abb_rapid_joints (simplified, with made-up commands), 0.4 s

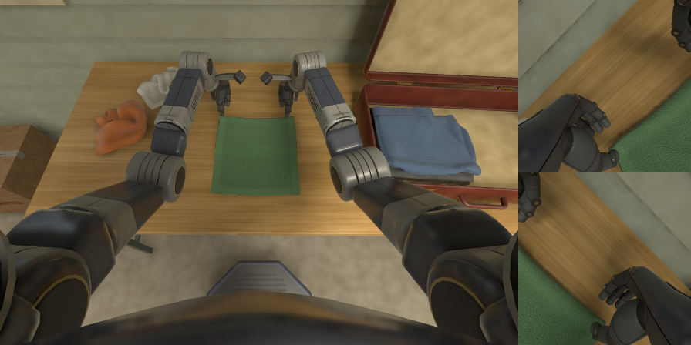R joints -5 52 -13 36 10 -62 4, 669 -89 860, -19 0 -98, 97 16 -19, 35, tips 14 22 124, 21 72 125, 4 72 125, -13 73 122, -28 74 109. L joints -4 51 -7 38 8 -62 -1, 671 120 861, -19 -1 -98, -97 16 18, 35, tips 15 -22 125, 21 -72 125, 4 -72 126, -13 -72 122, -27 -75 109. Torso joints 655. Base. Head 0 63. Camera 99 0 1496, 45 0 -89, 0 -100 0
T_ROB_R: MoveAbsJ [-5.5,52.3,-12.5,36.4,9.9,-61.6,4.0], v10, fine, tool0;
T_ROB_R: g_MoveTo 34.5;
T_ROB_R: Set_thumb [14.5,22.2,124.0];
T_ROB_R: Set_index [20.8,71.5,125.4];
T_ROB_R: Set_middle [3.8,72.0,125.5];
T_ROB_R: Set_ring [-12.6,72.5,121.7];
T_ROB_R: Set_little [-27.9,73.9,109.5];
T_ROB_L: MoveAbsJ [-3.6,51.2,-7.3,38.1,8.2,-62.5,-0.8], v10, fine, tool0;
T_ROB_L: g_MoveTo 34.8;
T_ROB_L: Set_thumb [14.6,-21.9,124.5];
T_ROB_L: Set_index [21.0,-71.6,125.3];
T_ROB_L: Set_middle [3.9,-71.8,125.6];
T_ROB_L: Set_ring [-12.7,-72.0,121.8];
T_ROB_L: Set_little [-27.0,-74.7,109.1];
Set_torso [655.5];
Set_base [0.0,0.0,0.0];
Set_head [0.0,62.9];

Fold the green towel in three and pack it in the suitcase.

T_ROB_R: MoveAbsJ [-4.8,50.6,-12.8,43.5,8.9,-64.1,4.8], v80, fine, tool0;
T_ROB_R: g_MoveTo 43.2;
T_ROB_R: Set_thumb [14.7,16.9,124.0];
T_ROB_R: Set_index [20.8,76.4,125.4];
T_ROB_R: Set_middle [3.8,76.6,125.5];
T_ROB_R: Set_ring [-12.6,77.1,121.7];
T_ROB_R: Set_little [-27.9,78.7,109.5];
T_ROB_L: MoveAbsJ [-3.2,49.7,-7.5,44.7,7.6,-65.3,-0.3], v80, fine, tool0;
T_ROB_L: g_MoveTo 42.7;
T_ROB_L: Set_thumb [14.5,-17.6,124.5];
T_ROB_L: Set_index [21.0,-76.2,125.3];
T_ROB_L: Set_middle [3.9,-76.5,125.6];
T_ROB_L: Set_ring [-12.7,-76.8,121.8];
T_ROB_L: Set_little [-27.2,-79.3,109.1];
